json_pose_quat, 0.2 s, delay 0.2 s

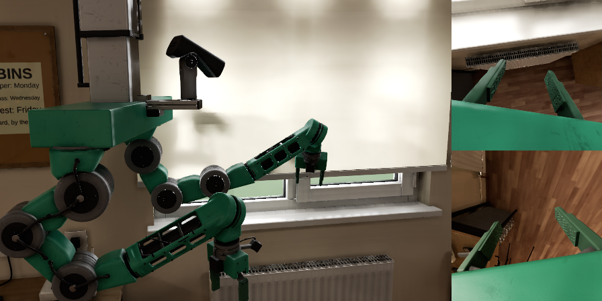R 313 -121 974, 1 16 -99, 69 -72 -11, 104. L 566 473 1132, 0 54 -84, 99 -11 -7, 75. Base. Camera 415 -1169 1534, -10 98 -17, 100 10 -1
{"right": {"position": [0.313, -0.121, 0.974], "rotation": [0.074, -0.926, -0.368, -0.034], "gripper": 0.104}, "left": {"position": [0.566, 0.473, 1.132], "rotation": [0.212, -0.721, -0.633, -0.184], "gripper": 0.075}, "base": [0.000, 0.000, 0.000]}

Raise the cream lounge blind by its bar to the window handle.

{"right": {"rotation": [0.075, -0.926, -0.368, -0.033]}, "left": {"position": [0.575, 0.529, 1.149], "rotation": [0.257, -0.614, -0.719, -0.202]}}
